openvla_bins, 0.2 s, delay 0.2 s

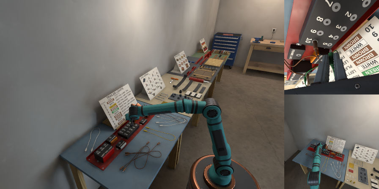R -101 226 1471, -18 40 90, -98 3 -21, 11. Base. Camera 1859, -1 -87 -49

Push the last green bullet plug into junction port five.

125 127 141 131 128 126 1 128 128 128
